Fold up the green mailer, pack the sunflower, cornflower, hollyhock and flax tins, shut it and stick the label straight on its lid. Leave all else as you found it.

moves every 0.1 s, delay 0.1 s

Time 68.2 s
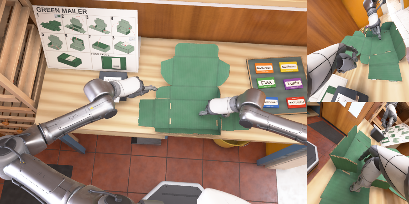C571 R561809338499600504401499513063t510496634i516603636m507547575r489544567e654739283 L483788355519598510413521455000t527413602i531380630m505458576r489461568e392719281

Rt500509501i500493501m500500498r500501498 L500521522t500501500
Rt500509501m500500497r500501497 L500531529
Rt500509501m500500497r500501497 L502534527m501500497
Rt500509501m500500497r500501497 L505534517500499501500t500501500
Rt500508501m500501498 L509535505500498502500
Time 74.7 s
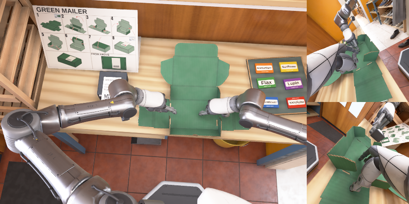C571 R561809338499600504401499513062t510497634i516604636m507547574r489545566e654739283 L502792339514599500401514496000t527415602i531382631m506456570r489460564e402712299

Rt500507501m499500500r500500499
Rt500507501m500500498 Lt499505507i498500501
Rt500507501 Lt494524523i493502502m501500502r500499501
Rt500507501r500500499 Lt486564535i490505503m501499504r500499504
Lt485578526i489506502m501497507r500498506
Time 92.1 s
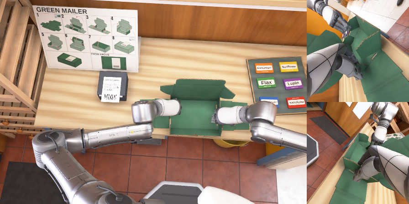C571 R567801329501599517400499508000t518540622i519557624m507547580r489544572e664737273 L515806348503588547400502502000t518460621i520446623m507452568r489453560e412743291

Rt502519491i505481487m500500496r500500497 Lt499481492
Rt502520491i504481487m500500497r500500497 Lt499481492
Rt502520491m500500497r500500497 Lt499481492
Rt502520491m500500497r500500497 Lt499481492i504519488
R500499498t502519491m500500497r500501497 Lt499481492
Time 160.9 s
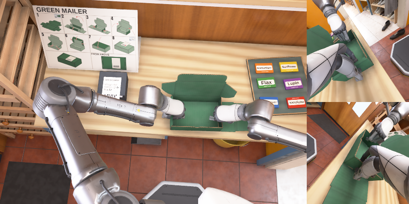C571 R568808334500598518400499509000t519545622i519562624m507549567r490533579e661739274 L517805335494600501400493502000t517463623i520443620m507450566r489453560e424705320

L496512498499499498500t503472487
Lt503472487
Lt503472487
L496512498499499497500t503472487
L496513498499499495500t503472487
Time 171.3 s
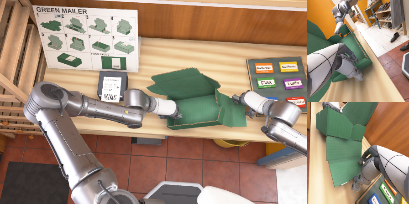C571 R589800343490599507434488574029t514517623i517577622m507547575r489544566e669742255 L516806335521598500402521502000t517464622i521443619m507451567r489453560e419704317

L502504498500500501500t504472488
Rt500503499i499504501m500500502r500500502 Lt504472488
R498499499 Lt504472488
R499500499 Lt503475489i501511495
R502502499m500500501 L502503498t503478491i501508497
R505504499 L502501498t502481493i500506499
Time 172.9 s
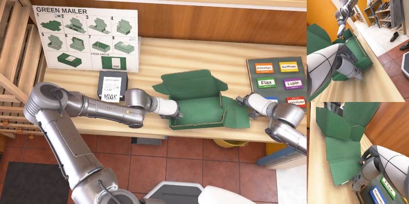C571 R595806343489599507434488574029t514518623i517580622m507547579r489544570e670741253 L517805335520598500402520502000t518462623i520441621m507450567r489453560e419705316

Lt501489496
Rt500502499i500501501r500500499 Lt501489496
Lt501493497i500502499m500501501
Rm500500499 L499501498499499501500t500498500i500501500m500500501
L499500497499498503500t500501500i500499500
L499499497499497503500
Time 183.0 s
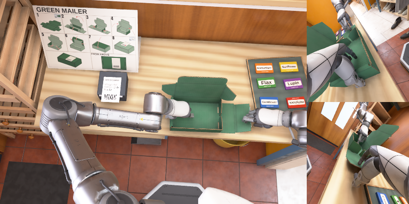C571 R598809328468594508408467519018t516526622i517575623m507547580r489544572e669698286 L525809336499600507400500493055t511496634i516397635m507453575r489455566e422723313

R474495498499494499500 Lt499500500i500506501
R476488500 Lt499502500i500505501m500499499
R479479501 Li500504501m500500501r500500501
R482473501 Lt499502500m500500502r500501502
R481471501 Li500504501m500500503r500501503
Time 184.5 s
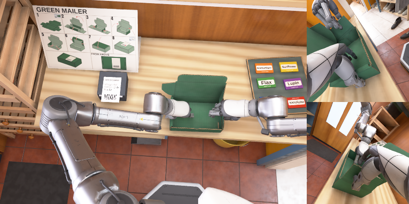C571 R561787329469595505406469515026t514519622i517575623m507547580r489544572e663696293 L525809336499600507400500493055t511496634i516397635m507453572r489455564e422723313

Rt503514499 Lt499500501i500505501m500500502r500501502
Rt503515499 Li500504501m500500503r500501503
Rt503517499 Lt499500500m500500503
Rt503518498 Lm500500503r500500502
Rt503519498 Lt500495500i500507501
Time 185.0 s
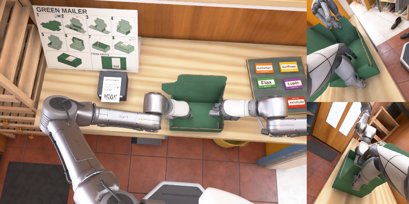C571 R562787329469595505406468515025t515520623i517575623m507547580r489544572e664696293 L525809336499600507400499493058t510499634i516397635m507453576r489456567e422723313

Rt504520497 Lm500500499r500500499
R497500499t504521497 Lt500497501i500505501
R507494499t504522496 Lt500499500m500500499r500500499
R516486498t504522495 Li501504500m500500501r500500501
R522482498 L497509500t500499500
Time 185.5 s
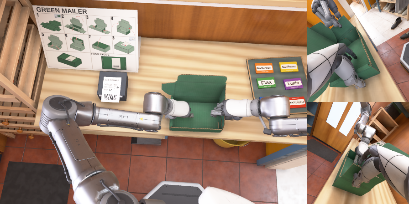C571 R564785329468595505406468514014t516530623i517575623m507547580r489544572e664694292 L525809336499600507400500493057t511498634i516397635m507453575r489456566e422723313

R525484499501502502500 Lm500500502r500500502
R523488500501506502500t501501499 Lt500501500i500505501
R516493501502509502500t500499500
R507498502503511502500t498488503 Li500505501m500500501r500501501
R501501502503512501500t498486503
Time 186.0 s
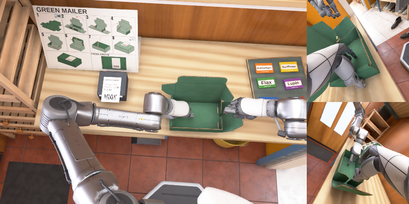C571 R574778329466594511409465522003t518541619i517575623m507547580r489544572e672688282 L524809336499600507400499493058t511499634i516396634m507453577r489456568e422723313

R499502503503514500500t498487502 Lm500500501
R498502504504516501500t499493501 Li500504501r500500501
R497503505506520502500e498578452
R495505506507523502500
R493505507507526502500 Lm500500501
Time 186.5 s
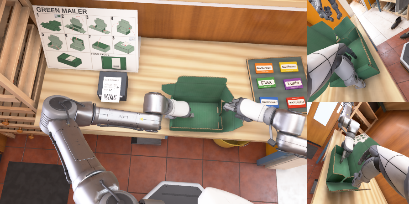C571 R573779332470592526420461546018t516527622i517575623m507547580r489544572e678720260 L524809336499600507400499493058t511499634i516396634m507453578r489457570e422723313

R493505508508528502500
R492505508508529501500e445587454
R492506508508529501500e433580458
R492506508508528501500
R493505509508527501500
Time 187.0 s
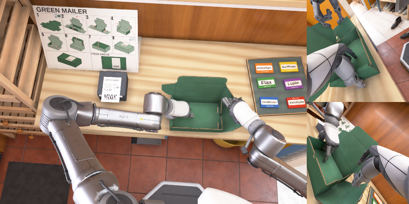C571 R571782337486587548452452573018t516527622i517575623m507547580r489544572e655763237 L524809336499600507400499493058t510499634i516396634m507453579r489457570e423723313

R496504510506524501500
R501504510505519500500
R510502514502511499500
R516501519499504499500
R517501526495499498500
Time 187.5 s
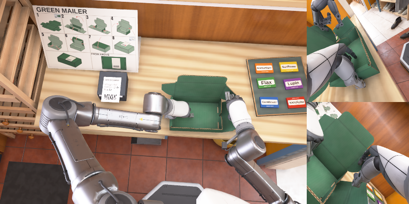C571 R573783344503583556477446581018t516527622i517575623m507547580r489544572e627781228 L524809336499600507400499493059t511499634i516395634m507453579r489457570e423723314

R514502531491496497500e526483544
R510505532488495498500e526478551
R507509530485495499500
R505511525483496499500
R503510519483498499500i499501501
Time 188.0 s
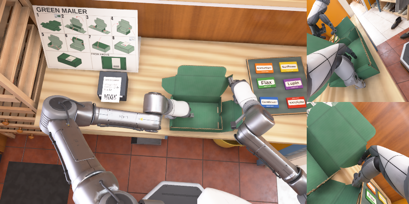C571 R579787359502593538470465588017t516527622i518574623m507547580r489544572e639772249 L524809336499600507400499493058t510499634i516396634m507453579r489457570e423723313

R501506510489499500500
hold
hold
hold
hold
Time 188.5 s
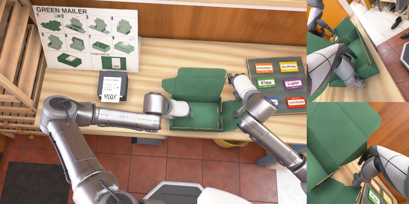C571 R580789362501597526468476592018t516527622i517575624m507547580r489544572e641767260 L524809336499600507400499493058t510499634i516396634m507453579r489457570e423723313

R503487498500499500500t500498500i500502499
R507474495500498500500t499495500i499506499
R511474489501492502500t499494500i499509499
R514482482501485504500
R517489476501478505500i500502500
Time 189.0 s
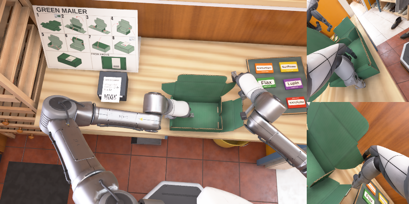C571 R583781359497596527461474588026t515522622i516582623m507547580r489544572e647763259 L524809336499600507400499493059t510499634i516396634m507453579r489457570e423723313

R518493473501475506500i500499500
R518495472501473508500i500498500
R517496473500473508500
R514497477501477507500
R511501481501482506500e527433509
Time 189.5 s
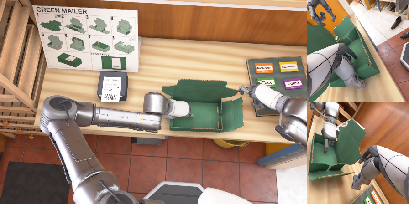C571 R591777343474594523427465559028t515520622i516582623m507547580r489544572e677731249 L525809336499600507400499493058t510499634i516396634m507453579r489457570e422723313

R511503484500484505500e518440514
R513504485500484504500e510461509
R512504483501483504500e503492498
R509502481501482505500e498515491
R511506480501480506500e495525490
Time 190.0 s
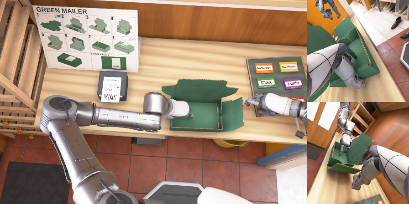C571 R596779334462591517417459537027t515520622i516582623m507547580r489544572e682715251 L524809336499600507400499493058t510499634i516396634m507453579r489457570e422723313

R514512480501479507500
R512522485502484508500
R509533492501492509500
R499535497500497509500
R487529500500499508500
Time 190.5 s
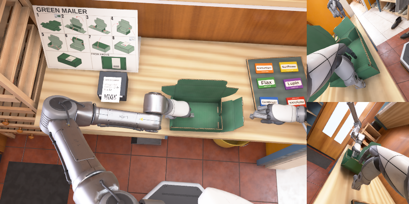C571 R601790326446584509417446513027t515520622i516582623m507547580r489544572e677731246 L525809336499600507400499493058t510499634i516396634m507453579r489457570e423723313

R477518501501499508500
R473507501502500510500e484524504
R471499501502500512500e485522502
R470494500501500512500e484522501
R470493501501500509500e486517503
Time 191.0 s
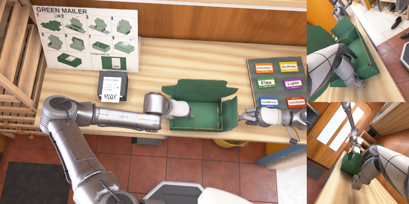C571 R587795327431572510429430510027t515520622i516582623m507547580r489544572e668746247 L525809336499600507400499493058t510499634i516396634m507453579r489457570e423723313

R469495501501500505500e489511506
R468498501500500501500
R468501501500500498500i500500501
R473504501499501494500
R480505501499501489500
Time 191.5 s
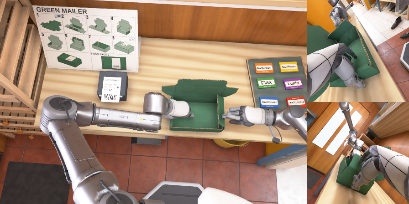C571 R570794328428569510432427510027t515520622i517581623m507547580r489544572e663752250 L525809336499600507400499493058t510499634i516396634m507453579r489457570e423723313

R486504501499500485500
R490503501498500484500e512469528
R495502500498500488500
R498500500
Ri500501500
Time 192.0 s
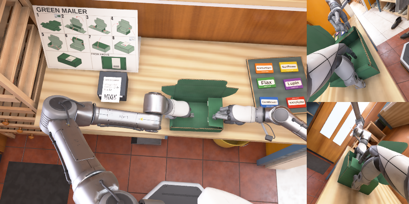C571 R565797329446584508417445512027t515520622i517581624m507547580r489544572e667742261 L525809336499600507400499493058t510499634i516396634m507453579r489457570e423723313

hold
hold
hold
R500502500500500495500
R500503500499500490500t500504500i500496500
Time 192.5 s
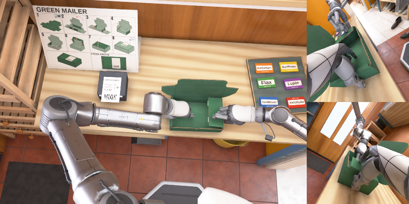C571 R565797329446584508417446513028t515520622i517582623m507547580r489544572e667741261 L525809336499600507400499493058t510499634i516396634m507453579r489457570e422723313

R500503500499500489500
R501503500499500488500t501504500
R501503500498500487500t501504500i501495500
R499503500498500486500t500501500i500498500r500500499
R498504500498500485500t500503499i501496499m500500498r500500498
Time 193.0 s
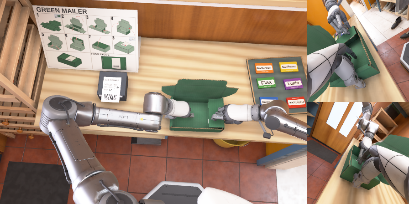C571 R566799329466594505407466514021t516525622i517578623m507547580r489544572e668731270 L524809336499600507400499493058t510499634i516396634m507453579r489457570e423723313

R497504500498500484500t500502499m500500497r500500497
R496504500498500483500t500505499i500495499m500500496r500500497
R497505500499500484500t500504500i500496500m500500497r500500497
R498508501499501487500t500504500m500500497r500501497
R498509500499501491500t500504500i500497500
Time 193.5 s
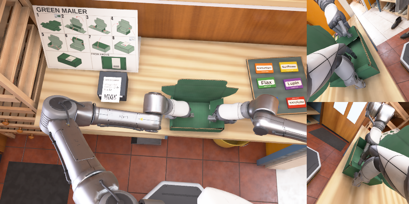C571 R566801329494600501401494515015t516529621i518573622m507547576r489544567e664728279 L524809336499600507400499493058t510499634i516396634m507453579r489457570e423723313

R499506500t500504500i500497500m500501498r500501498e494501507
Rt500503500m500501497r500501498
Rt500502500
Rt500501500i500500501m500500499
Rm500499501r500499501
R500501500500499499500t500502499i500499500m500499503r500499502
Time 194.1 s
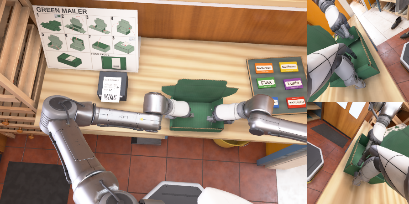C571 R566803329500600500401500515013t516531622i518571623m507548572r489545564e662729282 L524809336499600507400499493058t510499634i516396634m507453579r489457570e422723313

R500501500500498497500t500508498i501493497
R501501500499497495500t500509498i501492497m500500501
R501501499499497493500t500510498i501491497
R501501499499497493500t500510498i501492498r500500499
R502502499499498493500t500511497i501491497m500500499
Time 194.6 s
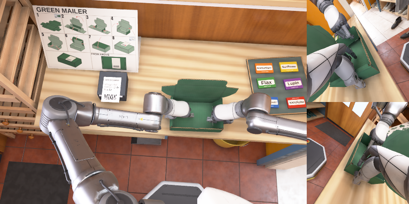C571 R566804329507600500401507512008t517533621i518568622m507547574r489544566e660728285 L524809336499600507400499493059t510499634i516396634m507453579r489457570e422723313

R502503499499499493500t501512497i502489497
R503504499499500493500t500512496i502488496r500501499
R503505499499500493500t500512496m500500499
R503505499t500513496i502487495
R504505499t500513496i502487495m500500499r500500499
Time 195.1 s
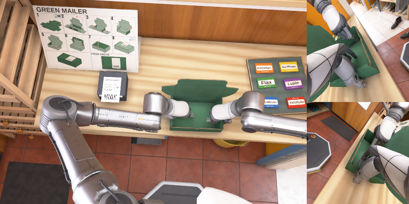C571 R567804329519598498402519509006t517536621i518568622m507548573r489545565e657727289 L524809336499600507400499493059t511499634i516395634m507453579r489457570e423723313

Rt500514496i502486495m500500499
Rt500514495m500499498r500500499
R504504499t501515495i503485494m500499498r500500499
Rt501516494i503484493
R505504499500501501500t500516495
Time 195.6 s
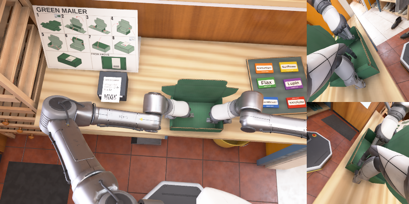C571 R567804329520598498402520509005t517536621i518567622m507549572r489545563e656727290 L524809336499600507400499493059t511499634i516395634m507453579r489457570e423723313

Rt501517494i503483492m500499498r500501499
R505503499500500502500t500518494
R505503499500500503500t501518493i504482491r500501499
R505502499500501504500t501520493i504480491r500500499
R504502498500501504500t501520493i503479490m500499499
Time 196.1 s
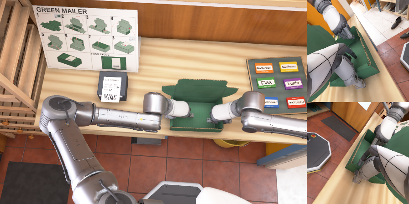C571 R567804329517598499402517509005t518537621i519567622m507549570r489546562e657727288 L524809336499600507400499493059t511499634i516395634m507453579r489457570e423723313

R504503498t501521491i499479489m500499499r500500499
Rt502521491m500500499
Rt502521491
Rt502521491
Rt502521491r500500499
